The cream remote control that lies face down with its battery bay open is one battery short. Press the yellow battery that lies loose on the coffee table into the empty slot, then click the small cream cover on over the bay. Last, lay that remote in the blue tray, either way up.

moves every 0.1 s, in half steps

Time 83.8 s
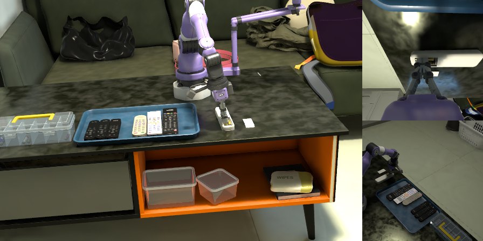C523 R529663634516599501490500599000

R502532504501502502500
hold
hold
R501514502500500500539
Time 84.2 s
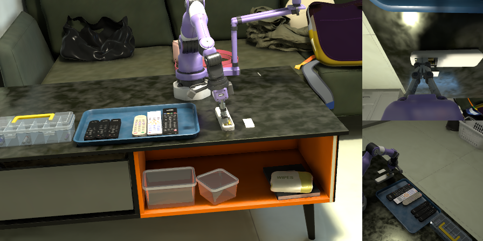C523 R529663634515599501490500600000

R503496501500496500500
R512472501498480501500
R521454503493460504500
R529468508491440505500
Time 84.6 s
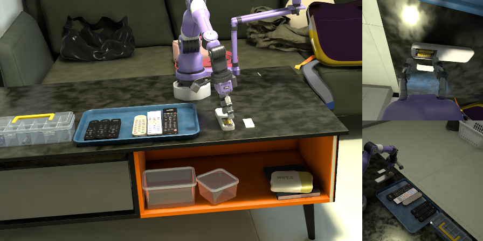C523 R533657634513599501469503595045

R534490510492426506500
R537500511492420506500
R538504512492420506500
R537506515494420505500
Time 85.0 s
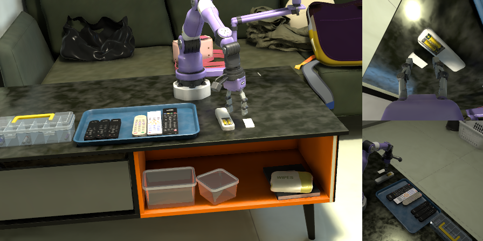C523 R541657637507600501420504559045

R537506515495420507500
R534506514495422507500
R532504515496428504500
R524502512497446504500
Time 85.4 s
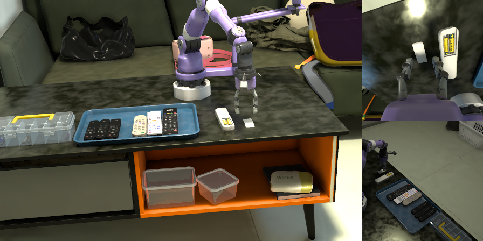C523 R548658640501600500400501507045

R515502508499464503500
R509502504501480502500
hold
hold
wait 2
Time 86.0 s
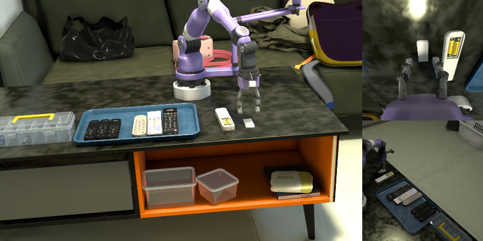C523 R550659641500600500400500494045

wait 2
R499512498
R499524498
R499532498
R499536498
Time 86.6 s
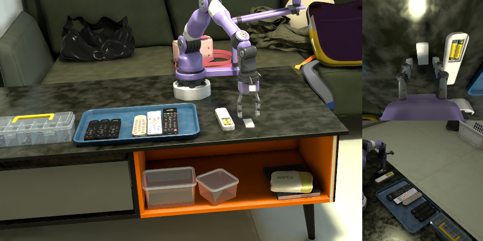C523 R550663641500600500400500494045

R500528500
R500516500
hold
hold
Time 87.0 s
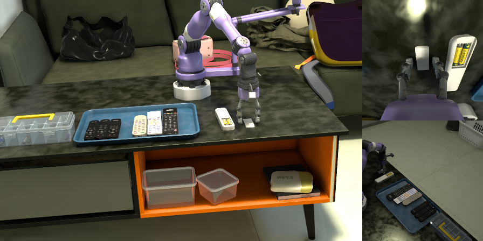C523 R550667641500600500400500494045

R500500500
hold
R500500500500500500481
hold
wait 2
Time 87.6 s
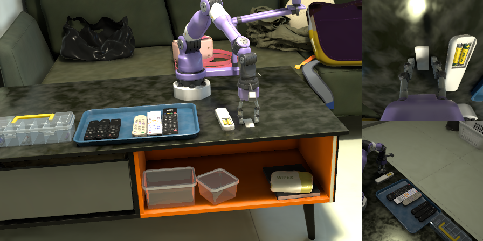C523 R550667641500600500400500494030

hold
R500500500500500500496
hold
hold
R500486500
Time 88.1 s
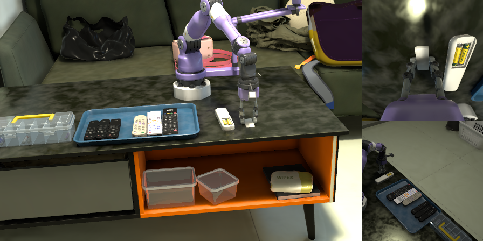C523 R550667641500600500400500494028

R496468497
R478458491496500502500
R456458484492498506500
R438474480491496509500
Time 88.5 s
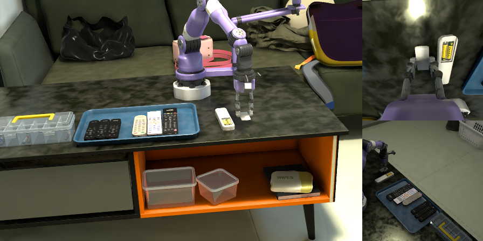C523 R545659639498600497400498494028

R429494480490496512500
R440502483492496511500
R459502489493496508500
R479502497
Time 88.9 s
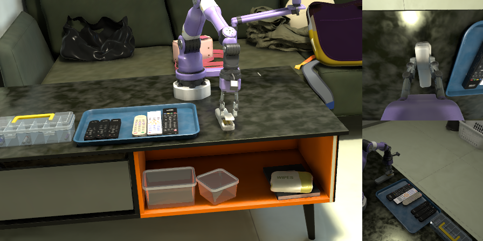C523 R532658635492599491401491491028

R495500498499500503500
hold
hold
hold
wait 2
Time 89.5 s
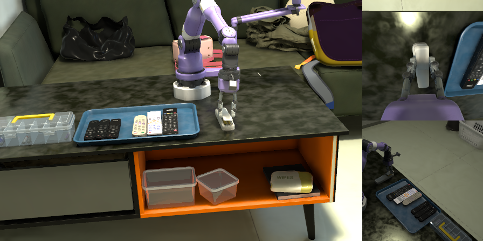C523 R531658635491599491401490491028

R500510500
R502518499499500498500
R502514499
R502506499
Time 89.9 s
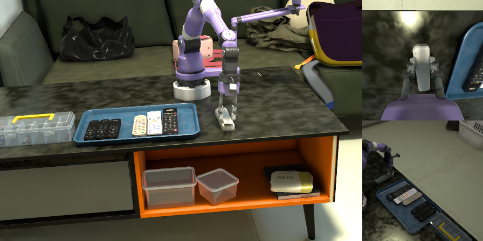C523 R531661635491599490401490491028

R503502501
R504500500
R502500499502498495500
R500502500501498488500
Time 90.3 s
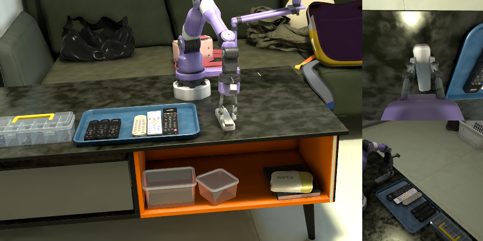C523 R532661635494599491401493490028

R498502501501498488500
R500500500504498489500
R499502498507498492500
R499504498510500497500
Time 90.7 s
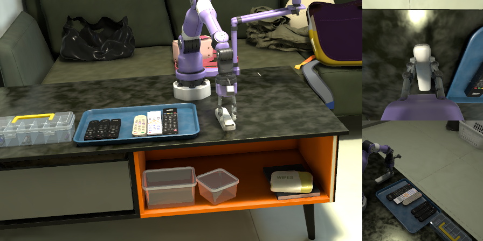C523 R532662635501600494401501489028

R499502498510500502500
R500500500508500503500
R499500503504500500500
R500502504502500499500
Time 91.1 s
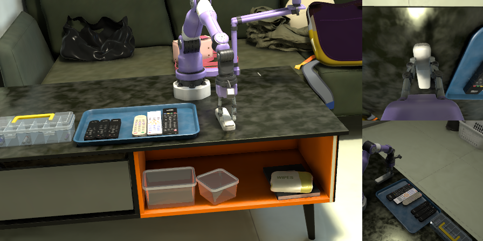C523 R532662635501600500401501489028

hold
hold
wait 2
R500498500500500500510
hold
